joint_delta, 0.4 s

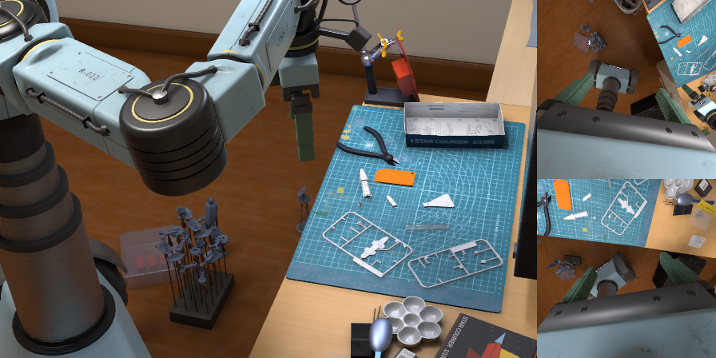R joints 101 78 -92 122 92 -101 66, 340 -385 196, -2 -11 -99, -37 -92 12, 110. L joints 127 -3 -98 64 -53 98 -113, 416 -66 391, 0 0 -100, 0 -100 0, 110. Torso joints 174. Camera -101 -1281 899, 31 72 -62, 89 -44 -7

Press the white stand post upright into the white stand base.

R500487493492487502522500 L499500500499500500499500
